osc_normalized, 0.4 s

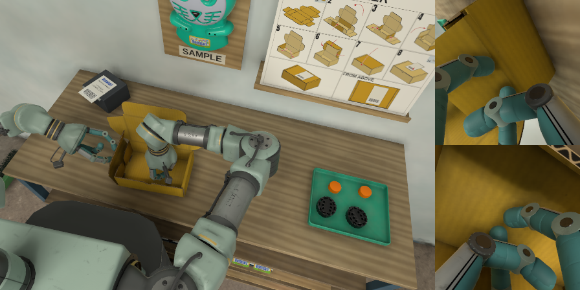R 433 -52 11, 1 0 -100, -3 100 0, 19, tips 0 31 96, 9 0 141, -13 -3 140. L 426 116 77, 2 -83 -55, -1 55 -83, 33, tips 0 -29 102, 20 -11 146, -19 -11 147. Base. Camera 13 -274 884, 54 7 -84, 19 -98 4

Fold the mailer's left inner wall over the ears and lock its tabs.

[0.000, 0.000, 0.000, 0.000, 0.000, 0.000, 0.66, 0.000, 0.000, 0.000, 0.000, 0.000, 0.000, 0.000, 0.000, 0.000, 0.000, -0.188, 0.018, 0.322, 0.018, 0.000, 0.50, 0.000, 0.000, 0.000, 0.000, 0.000, 0.000, -0.008, -0.015, 0.004, 0.000, 0.000, 0.000]
